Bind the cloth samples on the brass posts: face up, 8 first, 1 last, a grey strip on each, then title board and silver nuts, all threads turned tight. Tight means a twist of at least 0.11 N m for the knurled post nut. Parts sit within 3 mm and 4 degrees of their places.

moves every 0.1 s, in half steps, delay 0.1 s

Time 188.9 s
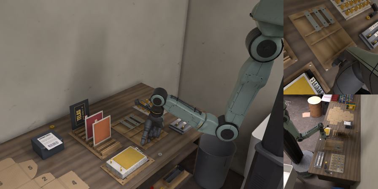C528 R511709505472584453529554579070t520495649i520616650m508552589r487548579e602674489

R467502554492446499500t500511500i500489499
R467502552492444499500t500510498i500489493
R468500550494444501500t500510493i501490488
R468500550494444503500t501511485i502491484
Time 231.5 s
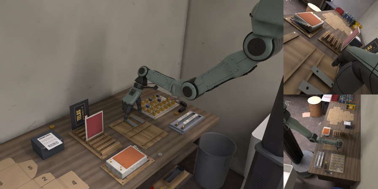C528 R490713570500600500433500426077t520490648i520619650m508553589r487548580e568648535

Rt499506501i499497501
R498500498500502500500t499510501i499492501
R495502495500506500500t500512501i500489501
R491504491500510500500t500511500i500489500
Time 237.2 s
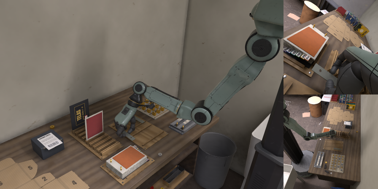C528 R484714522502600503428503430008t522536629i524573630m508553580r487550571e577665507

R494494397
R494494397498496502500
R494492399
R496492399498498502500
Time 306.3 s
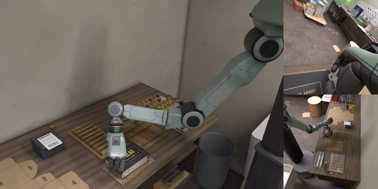C528 R482713461499600500510500400015t522532629i523580630m508553589r487549580e559657488

R502502498500442498500
R502504498500460498500
R502504500500480500500
R500500500
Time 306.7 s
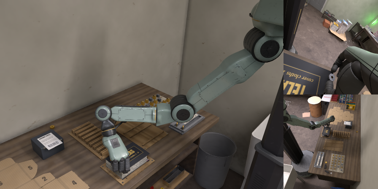C528 R482714461500600499553499415015t522532629i523580630m508553589r487549580e547647486

hold
hold
R498502500
R496502500
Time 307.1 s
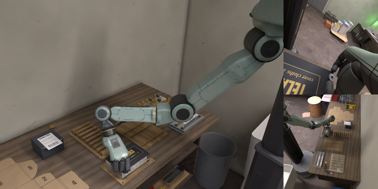C528 R482714461500600499554500416015t522532629i523580630m508553589r487549580e546647486

hold
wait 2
Rt500504500i500497500
Rt500505500i501496500
Ri501496500
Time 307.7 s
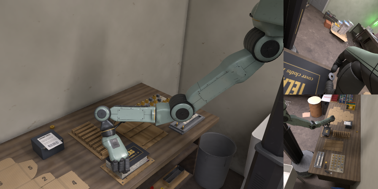C528 R481714461500600500553500415014t522533629i523580630m508553589r487549580e546646486

Ri501496500
Rt500497500i500496501
Ri500496501
Ri500495500
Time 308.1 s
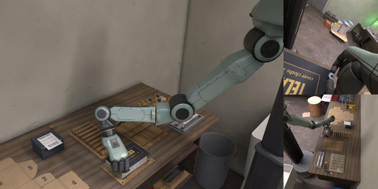C528 R481714461500600500553500415008t522536629i524574630m508553589r487549580e546646486

Rt500503499i500497498m500500499r500500499
R500500500t500508497i501495496m500499496r500500496
Rt501511496i502492495
Rm500500496r500500496
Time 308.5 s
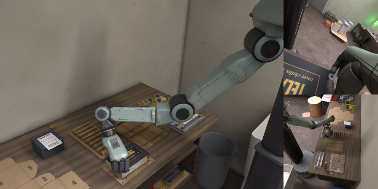C528 R482714461500600500553500415007t522536628i524572630m508553588r487549579e546647485

Rt501509497i501491496m500500496r500500497
R500498500502518500500i501491496m500500496r500500497
R498498502502550500500t501509497m500500496r500500497
R500500504500572500500t501507497i502492497m500500496r500501497
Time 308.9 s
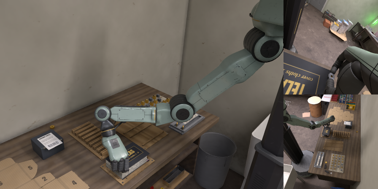C528 R481714461500600500549500413005t522538628i524571630m508552583r487549574e547648486

R500500504498580500500i501493497m500500496r500501497
R500500504500580500500i501492497m500500497r500501497
R500500504500580502500t501508497i501491496m500501497r500501497
R500500502500580502500t501509496
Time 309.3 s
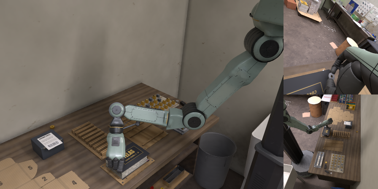C528 R481714461501600500493500400005t522538628i524572630m508552578r487550570e563660489

R502500502500582502500m500501499r500501498
R502500502500578502500r500501499
R502500502500572500500
R502500502500568500500
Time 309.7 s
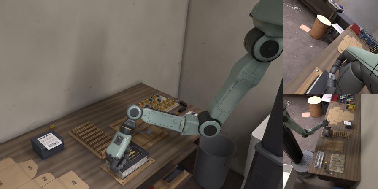C528 R481714462500600500443500418005t522538628i524571630m508553576r487551568e581668487

R502500502502566502500
R502500502502562502500
R502500502500560500500
R502500500500560500500
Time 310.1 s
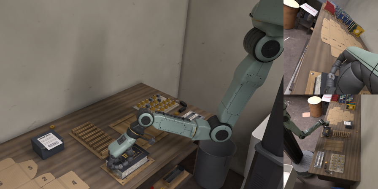C528 R481714462500600500408500462005t523538628i524571630m508554576r487551567e592672485

R502500500502560500500
R502500500502560500500
R502500500500560500500
R502500500500562500500
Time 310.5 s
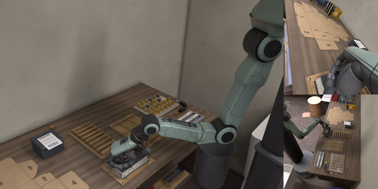C528 R482714463500600500400500507005t523538628i524571630m508554576r487551567e595672482

R502500500500564500500
R502500498500566500500
R502500498500570498500
R502500498500576498500
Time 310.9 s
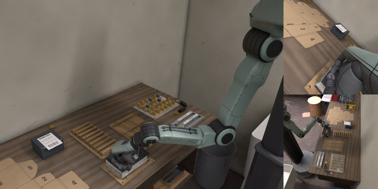C528 R482714463499600499415500553005t523538628i524571630m508554576r487551567e591671478

R502500498502578498500
R502498498502578498500
R502498496500580498500
R500498496498578498500
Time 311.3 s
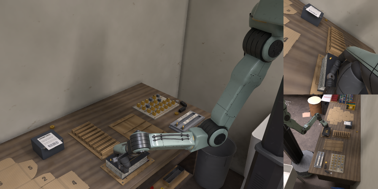C528 R483714462499600500458499591005t523538628i524571630m508554576r487551567e579666470

R500498498500552498500
R500498500500522498500
hold
Rt501506498i502493496m500501499
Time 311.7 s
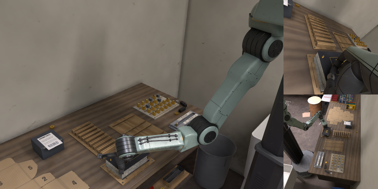C528 R483714462499600501496499600005t522538628i524571630m508554576r487551567e568660465

Rt501503499i501496498
R500498500500498500500t500501499i500498499m500500499
R500500500500496500500t500500499i499500500m500499501
R500498500498494500500
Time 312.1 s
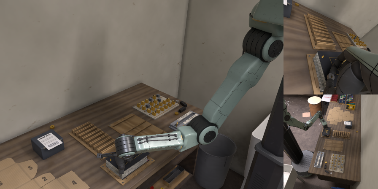C528 R483714462500600501496499600006t523538628i524572631m508554575r487551567e568660465

Rt500499500i500501500
R500496500500496500500
R500496500500492500500t500497500i500502499
R500496500500470500500t500494501i499507499m500500503r500499502
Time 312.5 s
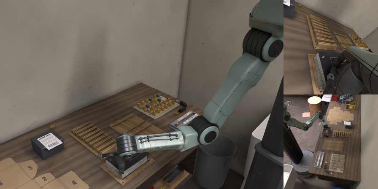C528 R483714462500600500492500600008t523537628i524573631m508553576r487551567e569660466

R500498502500444500500t500495500i499507499m500499507r500499506
R502500504500428500500t499498500i499505500m500500507r500499506
R502500504500424500500t500501500m500500507r500499507
R500500502500424500500m500500506r500499506
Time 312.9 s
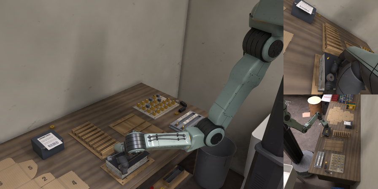C528 R483713462501600500457500590016t522531628i523580630m508553582r487550572e578666470

R496500500500424502500m500500505r500498505
R496502502498426502500r500499503
R498502502498428502500
R498500500498432502500m500500501r500500501
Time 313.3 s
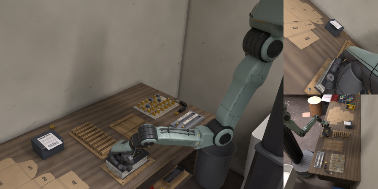C528 R482713462501600501419500558015t522533629i523580630m508553588r487548578e590671477

R498500500500438502500
R498500500500440502500
R498500500498440500500
R498500500498440500500
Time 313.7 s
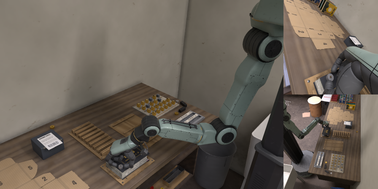C528 R482713463500600501400500506015t523533629i523580630m508553589r487548580e595672482

R498500500498438500500
R498500498498440500500
R498500498498440500500
R498500498500436500500
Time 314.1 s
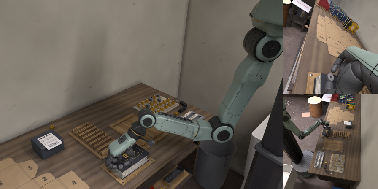C528 R481713462500600500408500461015t523533629i523580630m508553589r487548580e592672485

R498500500500432498500
R498500500500428498500
R498500498498426500500
R500500498498424498500
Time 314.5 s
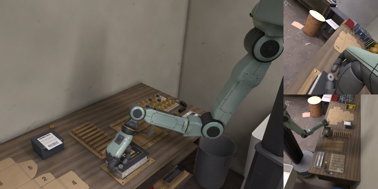C528 R481713462500600501439500421015t523533629i523580630m508553589r487548580e581668487

R500500498500424498500
R500498496500424498500
R502498496500424498500
R502498498500424498500
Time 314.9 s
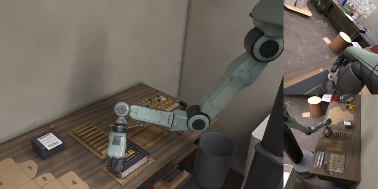C528 R481713461500600500492500400015t523533629i523580630m508553589r487548580e564660489

R502500498500426498500
R500502498500440498500
R500504498500456500500
R502504500502476500500
